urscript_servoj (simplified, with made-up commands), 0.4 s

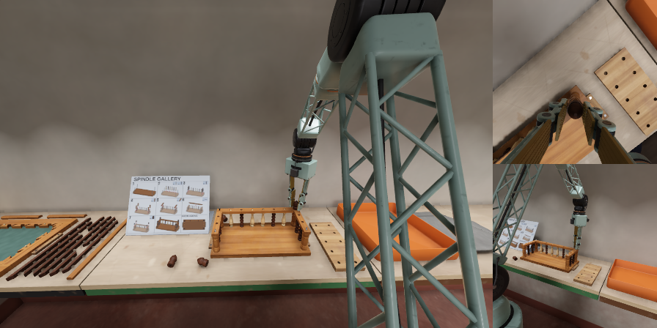R joints 27 24 106 0 50 40, 646 -317 1004, 0 0 -100, -92 -39 0, 32. Torso joints 11. Base. Head -21 20. Camera 67 177 1482, 88 -34 -34, -36 -93 0
servoj([0.4754, 0.4229, 1.8545, 0.0010, 0.8689, 0.6949])
rq_move(208)
set_torso([0.011])
set_base([0.000, 0.000, 0.0000])
set_head([-0.3664, 0.3492])

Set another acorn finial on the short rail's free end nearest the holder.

servoj([0.4757, 0.4182, 1.8507, 0.0006, 0.8772, 0.6998])
rq_move(194)
set_base([0.000, 0.000, -0.0001])
